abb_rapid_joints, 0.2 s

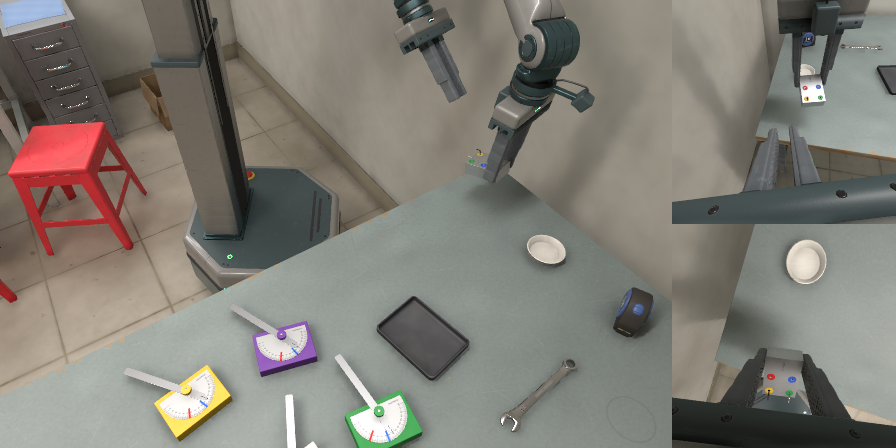R joints 99 -6 123 84 73 63 154, 614 -484 122, -6 2 -100, -68 -73 2, 50. L joints 96 -14 -116 97 40 -52 102, 541 -320 182, 49 -51 -71, -65 -75 9, 16. Torso joints 778. Camera 334 -1219 769, -4 67 -74, 100 4 -2
T_ROB_R: MoveAbsJ [99.1,-6.4,122.6,83.6,72.7,62.6,153.6], vmax, fine, tool0;
T_ROB_R: g_MoveTo 49.6;
T_ROB_L: MoveAbsJ [96.5,-14.5,-116.3,97.3,39.6,-52.2,101.8], vmax, fine, tool0;
T_ROB_L: g_MoveTo 16.2;
Set_torso [778.5];

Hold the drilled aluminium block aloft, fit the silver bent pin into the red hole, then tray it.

T_ROB_R: MoveAbsJ [99.9,-10.0,122.8,87.1,76.4,60.5,161.0], vmax, fine, tool0;
T_ROB_R: g_MoveTo 39.6;
T_ROB_L: MoveAbsJ [90.0,-15.6,-116.7,92.4,25.4,-49.5,99.3], vmax, fine, tool0;
T_ROB_L: g_MoveTo 16.8;
